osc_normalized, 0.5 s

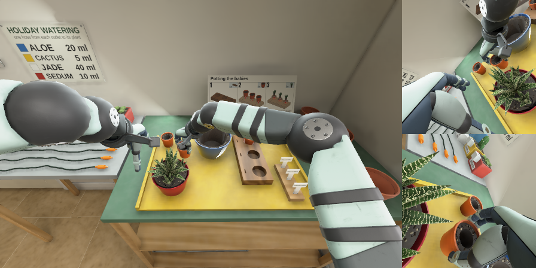R 606 37 88, 0 0 -100, 80 61 0, 46, tips 12 10 105, 20 68 105, 5 69 105, -8 34 48. L 449 137 231, 0 0 -100, -100 0 0, 81, tips 13 11 103, 20 -89 104, 5 -89 105, -8 -34 55. Base. Camera 140 -3 550, 76 -4 -64, -6 -100 0

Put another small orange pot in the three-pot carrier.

[-0.475, -0.636, 0.038, 0.000, 0.000, 0.000, 0.23, 0.000, 0.000, 0.000, 0.000, 0.000, 0.000, 0.000, 0.000, 0.000, 0.000, 0.006, -0.006, 0.000, -0.005, 0.000, 0.000, 0.000, 0.000, -1.00, 0.000, 0.000, 0.000, 0.000, 0.000, 0.000, 0.000, 0.000, 0.000, 0.000, 0.000, 0.000, 0.000, 0.000, 0.000]
